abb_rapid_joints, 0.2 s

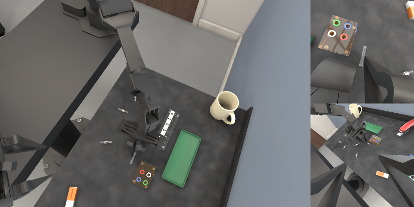R joints 51 -17 122 0 30 -178, 314 -156 1039, 44 54 -71, 76 -65 -2, 66. L joints 43 50 61 30 49 119, 468 -9 830, 2 -53 -85, -100 -4 0, 7. Camera 547 -148 1544, -12 43 -89, 90 42 8
T_ROB_R: MoveAbsJ [51.2,-16.5,122.0,-0.4,30.1,-177.6], vmax, fine, tool0;
T_ROB_R: g_MoveTo 66.0;
T_ROB_L: MoveAbsJ [42.6,49.6,61.3,29.9,49.1,118.8], vmax, fine, tool0;
T_ROB_L: g_MoveTo 6.8;

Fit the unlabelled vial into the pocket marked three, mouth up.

T_ROB_L: MoveAbsJ [42.6,48.1,60.6,28.9,51.0,120.4], vmax, fine, tool0;
T_ROB_L: g_MoveTo 2.2;
